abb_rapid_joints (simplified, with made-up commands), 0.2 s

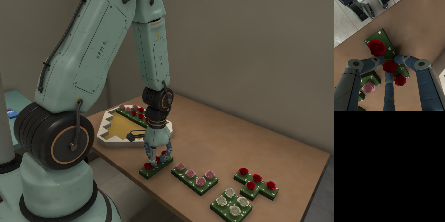R joints -2 23 139 0 12 -27, 298 13 856, -1 0 -100, 87 49 -1, 24, tips 0 -20 146, 18 10 146, -17 10 146. Torso joints 289. Base. Camera -179 -437 1421, 67 57 -48, 66 -75 3
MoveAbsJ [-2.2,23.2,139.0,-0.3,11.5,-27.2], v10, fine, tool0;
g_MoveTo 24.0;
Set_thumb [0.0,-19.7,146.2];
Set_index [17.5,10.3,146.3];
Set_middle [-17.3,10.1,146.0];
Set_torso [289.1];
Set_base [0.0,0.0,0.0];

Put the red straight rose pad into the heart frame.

MoveAbsJ [-2.2,22.2,139.2,-0.3,12.4,-27.2], v30, fine, tool0;
g_MoveTo 9.1;
Set_thumb [0.0,-10.4,142.4];
Set_index [5.5,3.3,140.3];
Set_middle [-6.3,3.0,140.1];
Set_base [-0.1,0.0,0.0];
